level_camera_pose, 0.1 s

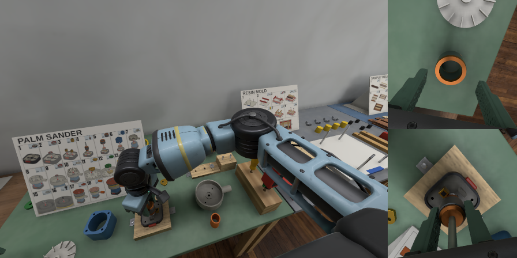R -152 488 217, 2 100 -1, -24 -1 -97, 33. L -520 486 61, 0 100 -1, 27 -1 -96, 69. Base. Head -16 36. Camera 566, 0 59 80, 100 0 0
R462622304502600499476499403033 L370622265500600499527499404069 B500500500 E500500

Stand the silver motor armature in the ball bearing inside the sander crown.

R462623304502600499476500403020
